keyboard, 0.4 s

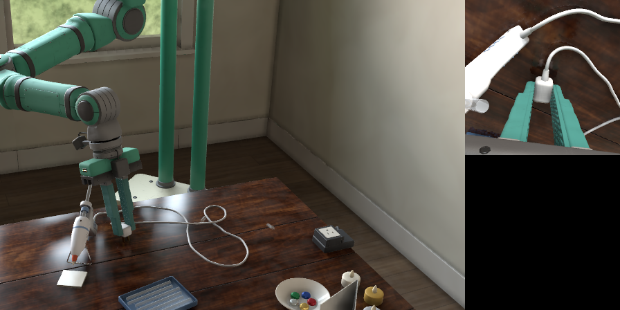R -190 813 1242, 22 95 -22, 69 1 72, 23. Camera 1758, 3 45 89, 100 -6 0

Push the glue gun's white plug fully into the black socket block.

> d1 r23 x23
